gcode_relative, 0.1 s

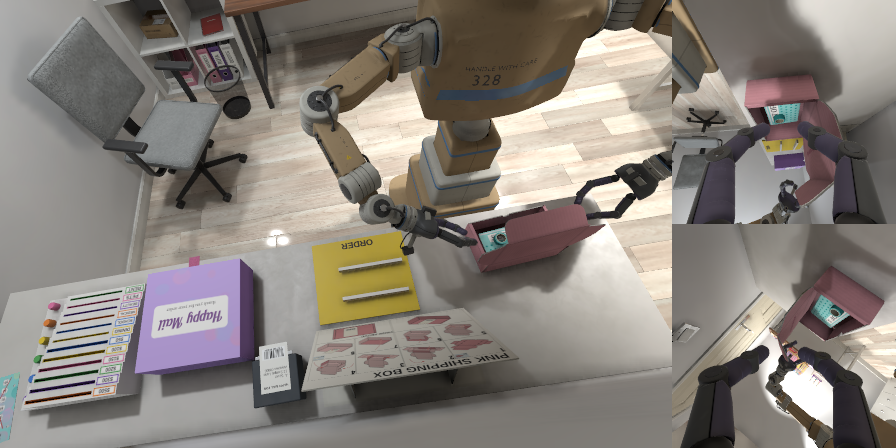R 501 -222 1020, 26 87 -42, -80 -5 -60, 33, tips 0 -25 146, 0 24 147. L 447 130 938, 10 -62 -77, 99 7 7, 32, tips 0 24 146, 0 -24 147. Base. Camera 789 -487 1767, -45 -5 -89, 13 98 -12

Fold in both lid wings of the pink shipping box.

T1 G91 G1 X6.1 Y3.9 Z-5.1 A-3.1 B7.4 C-2.3 S33.2
T2 G91 G1 X13.2 Y7.4 Z14.3 A-1.6 B0.0 C1.0 S31.7
